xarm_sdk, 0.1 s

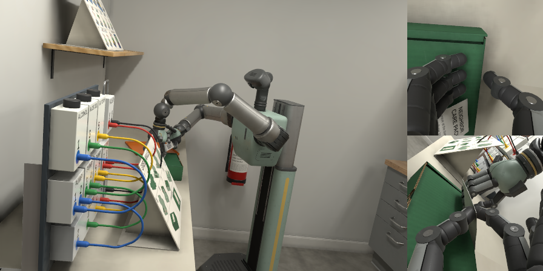R 493 -68 996, 41 91 -8, 51 -16 84, 0, tips 0 -7 144, 23 86 142, 0 3 146, -23 77 145. L 589 43 942, 6 -1 -100, 99 -9 6, 21, tips 0 20 145, 23 -20 147, 0 -19 147, -23 -19 147. Base. Camera 912 1725 1451, -31 -93 -21, -95 29 13
right.set_servo_cartesian([493.4, -67.9, 995.5, 95.4, -32.1, 153.1])
right.set_gripper_position(0)
right.move_thumb(0.0, -7.4, 143.6)
right.move_index(23.0, 86.2, 141.8)
right.move_middle(0.0, 3.3, 146.4)
right.move_ring(-23.0, 77.2, 144.9)
left.set_servo_cartesian([589.1, 42.7, 942.3, 176.5, 0.0, 84.8])
left.set_gripper_position(142)
left.move_thumb(0.0, 19.9, 144.9)
left.move_index(23.0, -19.7, 147.0)
left.move_middle(0.0, -18.9, 147.0)
left.move_ring(-23.0, -18.7, 147.0)
base.move(0.0, 0.0, 0.0)

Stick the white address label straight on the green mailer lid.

right.set_servo_cartesian([493.8, -66.5, 991.5, 91.7, -36.2, 152.4])
right.set_gripper_position(3)
right.move_thumb(0.0, 16.6, 129.6)
right.move_index(23.0, 86.1, 141.8)
right.move_middle(0.0, -38.7, 108.4)
right.move_ring(-23.0, 77.2, 144.8)
left.set_servo_cartesian([588.5, 43.6, 935.7, 176.5, -0.2, 84.8])
left.set_gripper_position(170)
left.move_thumb(0.0, 20.2, 145.6)
left.move_index(23.0, -22.4, 148.1)
left.move_middle(0.0, -23.4, 148.2)
left.move_ring(-23.0, -22.5, 148.3)
